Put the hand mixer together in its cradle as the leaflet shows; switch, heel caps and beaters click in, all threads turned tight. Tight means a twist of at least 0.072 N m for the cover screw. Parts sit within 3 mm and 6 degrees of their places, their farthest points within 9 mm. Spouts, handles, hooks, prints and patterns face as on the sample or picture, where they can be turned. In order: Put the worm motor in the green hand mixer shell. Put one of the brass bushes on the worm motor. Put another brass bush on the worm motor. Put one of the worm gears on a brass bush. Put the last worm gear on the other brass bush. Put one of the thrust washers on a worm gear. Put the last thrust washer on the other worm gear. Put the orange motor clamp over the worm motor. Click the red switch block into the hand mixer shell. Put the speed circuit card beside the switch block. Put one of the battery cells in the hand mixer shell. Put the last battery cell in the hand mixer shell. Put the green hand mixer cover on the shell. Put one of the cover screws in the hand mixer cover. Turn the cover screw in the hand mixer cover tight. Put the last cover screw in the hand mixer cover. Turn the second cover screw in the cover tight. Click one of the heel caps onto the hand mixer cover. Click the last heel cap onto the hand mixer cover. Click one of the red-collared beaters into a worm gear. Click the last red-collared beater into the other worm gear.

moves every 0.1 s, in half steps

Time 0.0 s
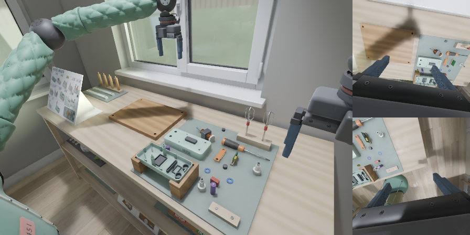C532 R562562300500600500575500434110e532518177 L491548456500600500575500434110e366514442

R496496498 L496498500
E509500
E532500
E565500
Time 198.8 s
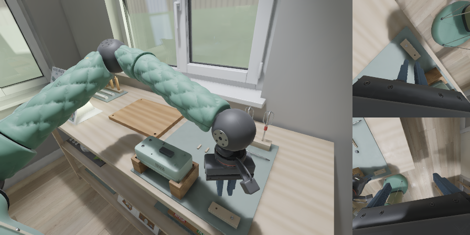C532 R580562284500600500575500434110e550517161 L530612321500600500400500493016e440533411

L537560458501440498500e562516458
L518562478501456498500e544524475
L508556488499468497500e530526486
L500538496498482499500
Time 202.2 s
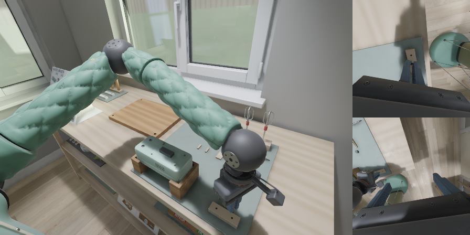C532 R580562284500600500575500434110e550516161 L533618319500600500416500446007e446530405

L447424534500412500500e437428508
L432442546500404500500e427434516
L424460553500400500500e419438517
L424472551500402500500e421444514
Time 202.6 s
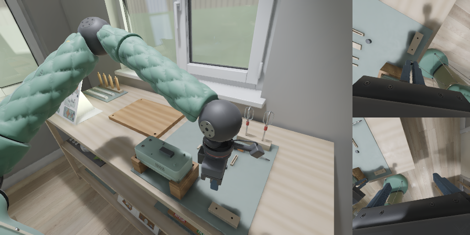C532 R580562284500600500575500434110e550516161 L520606327501600500467500405007e429514408

L425476550500402500500e422446507
L429476547500404500500e425446502
L429476547500402500500e423446497
L428476549500400500500e420446493
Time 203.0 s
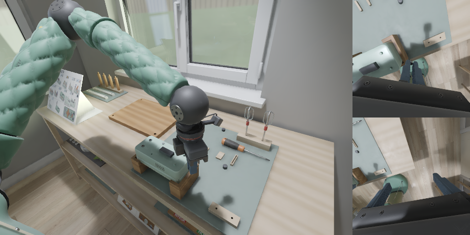C532 R580562284500600500575500434110e550517161 L505601337501600501538500407007e410501408

L427476550500402500500e416446489
L424476551500402500500e413448485
L421474554500400500500e408450482
L418474555500402500500e405452479
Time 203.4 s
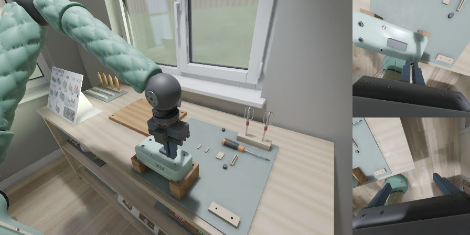C532 R580562284500600500575500434110e550517161 L490597348501600501589500455007e390489405

L418478555500412500500e407460480
L423490550500424500500e420488499
L442510540500440500500e450516524
L462528526499458502500e484520523
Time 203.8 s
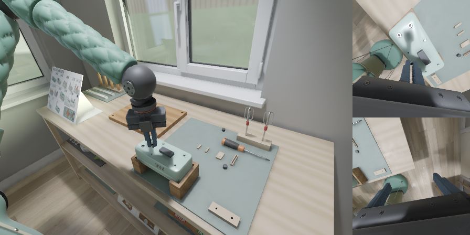C532 R580562283500600500575500434110e550517161 L475595358501600501600499510007e371485405

L482530513499478502500
L495520502
L496510498
L496504498
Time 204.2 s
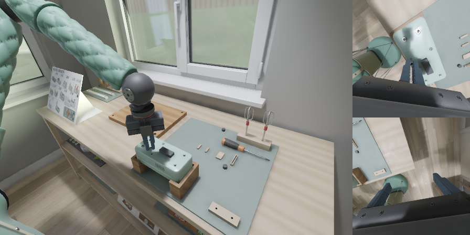C532 R580562284500600500575500434110e550517161 L473600360500600500598500519007e371486406

hold
L497498501
hold
hold
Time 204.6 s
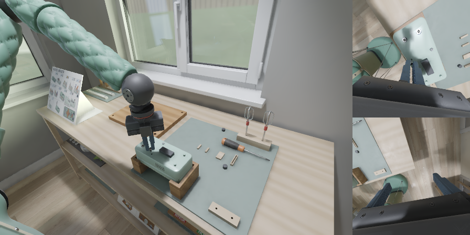C532 R580562284500600500575500434110e550517161 L473601360500600500598500519007e371486406

hold
hold
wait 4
L498500499
L496502498499500497500
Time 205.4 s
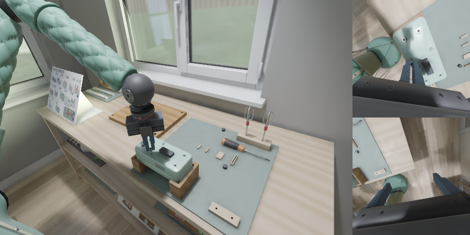C532 R580562284500600500575500434110e550517161 L473601360500600500598500519007e371486406

L496506500
L496508500
L498510499
L498508499
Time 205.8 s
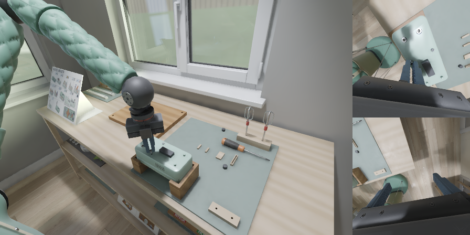C532 R580562284500600500575500434110e550517161 L473603360501600500598499519007e372487407

L498508499
L497508501
L497508501
L496508500
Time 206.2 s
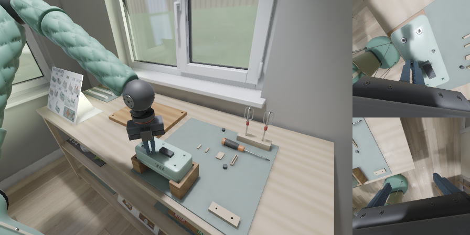C532 R580562284500600500575500434110e550517161 L473605360501600500598499519007e373488408

hold
L498500499
hold
hold
L498498499500526500500
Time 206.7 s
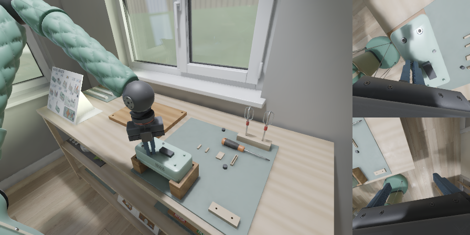C532 R580562284500600500575500434110e550517161 L473606360501600500598499519007e373488408

L498498499500556500500e506536532
L497498501498586499500e501552546
L496498500498606499500
L496498500500616500500e506568555
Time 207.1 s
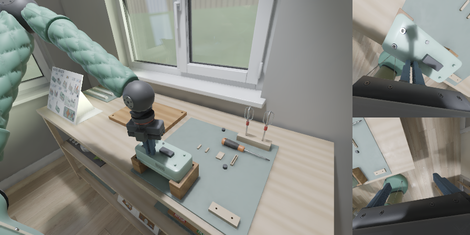C532 R580562284500600500575500434110e550517161 L473606360501600499593499464007e372497416

L497498501500618500500e507564548
L497498501500618500500
L497498501501620498500e508562542
L497498501499620497500e507558535
